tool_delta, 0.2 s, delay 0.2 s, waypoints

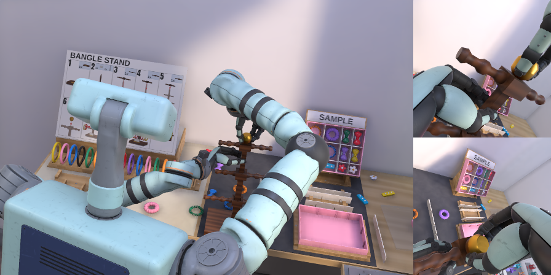R 176 741 1184, -1 100 -1, 85 2 52, 19, tips 11 21 104, 17 54 105, 3 53 104. L 172 811 1184, 99 11 3, 3 1 -100, 7, tips 14 -28 104, 18 -48 105, 6 -48 105. Base. Camera 1801, 5 53 84, 100 -9 0

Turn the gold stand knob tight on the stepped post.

R500500499499500554485t503512497i500493498m500496499 L500501501500500500493t506464479i498526485m498516491 B500500500
